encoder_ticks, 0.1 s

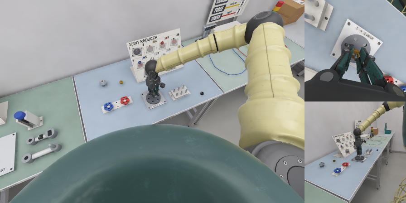R joints 91 37 56 109 81 61 -133, 635 -134 76, -4 -3 -100, -45 89 -1, 19. Torso joints 846. Base. Head -12 60. Camera 116 -15 858, 50 -10 -86, -21 -98 0
3085,2469,2690,3290,2971,2744,537,19,846,0,0,2048,1913,2725

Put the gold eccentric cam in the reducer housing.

3080,2466,2688,3286,2968,2739,537,10,846,0,0,2048,1912,2725
